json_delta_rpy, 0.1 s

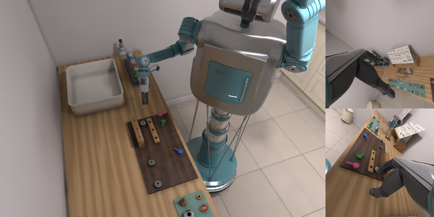R 183 -422 111, 2 1 -100, 90 44 2, 53, tips 15 13 125, 24 81 125, 6 81 125. L 415 60 867, 19 0 -98, -98 0 -19, 96, tips 15 12 123, 21 -106 124, 4 -106 125. Base. Camera 1007 134 1133, -59 -31 -75, -47 88 0

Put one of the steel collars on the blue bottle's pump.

{"right": {"position": {"x": 22.0, "y": 9.5, "z": -8.0}, "rotation": {"roll": -0.2, "pitch": 0.4, "yaw": 1.9}}}
